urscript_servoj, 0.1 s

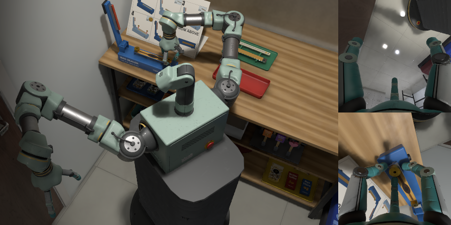R joints 101 48 -96 107 -118 110 139, 473 -248 880, -1 0 -100, 44 90 0, 38, tips 0 -27 147, 23 14 147, -23 13 146. L joints 116 31 45 124 10 125 58, 47 503 1051, 0 0 -100, 0 -100 0, 142, tips 0 82 147, 71 -41 147, -71 -41 147. Torso joints 243. Camera -587 496 2187, 49 -34 -80, -57 -82 1
servoj([1.7575, 0.8459, -1.6716, 1.8759, -2.0551, 1.9112, 2.4347]) # right
rq_move(188) # right
set_thumb([0.000, -0.027, 0.147]) # right
set_index([0.023, 0.014, 0.147]) # right
set_middle([-0.023, 0.013, 0.146]) # right
servoj([2.0260, 0.5411, 0.7815, 2.1721, 0.1695, 2.1862, 1.0141]) # left
rq_move(0) # left
set_thumb([0.000, 0.082, 0.147]) # left
set_index([0.071, -0.041, 0.147]) # left
set_middle([-0.071, -0.041, 0.147]) # left
set_torso([0.243])

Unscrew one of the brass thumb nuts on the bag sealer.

servoj([1.7569, 0.8467, -1.6747, 1.8754, -2.0546, 1.9083, 2.4215]) # right
rq_move(204) # right
set_thumb([0.000, -0.021, 0.147]) # right
set_index([0.019, 0.011, 0.147]) # right
set_middle([-0.019, 0.011, 0.146]) # right
